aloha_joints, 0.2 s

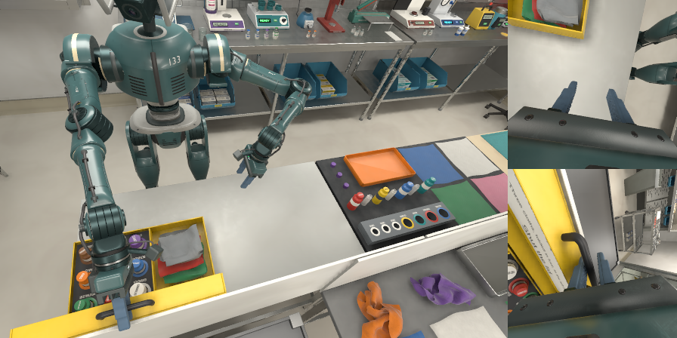R joints 90 -7 -69 8 58 -47 -73, 800 -117 316, 73 2 -69, 69 1 73, 19. L joints 63 65 -67 111 94 -80 -49, 410 242 200, -2 -34 -94, -100 2 1, 56. Torso joints 488. Base. Camera 944 36 961, -58 26 -77, 27 96 13
[1.103, 1.139, -1.163, 1.939, 1.649, -1.398, -0.851, 0.50, 1.571, -0.115, -1.210, 0.134, 1.006, -0.828, -1.277, 0.17, 0.488, 0.000, 0.000, 0.000]

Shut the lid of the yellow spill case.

[1.101, 1.141, -1.164, 1.939, 1.648, -1.395, -0.853, 0.50, 1.545, 0.001, -1.280, 0.379, 0.980, -0.877, -1.139, 0.15, 0.489, 0.000, 0.000, 0.000]
